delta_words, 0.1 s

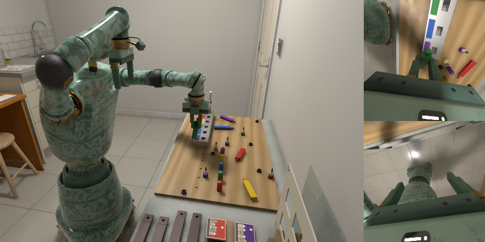R -217 249 869, 0 100 0, -20 0 -98, 110. L 61 474 940, 2 100 8, 97 0 -24, 21. Base. Camera 590, 0 43 90, 100 1 0

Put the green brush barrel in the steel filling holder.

R right 0 L right 4 up 2 away 14 tipaway 5 cw 8 tipright 1 close 3 B500500500
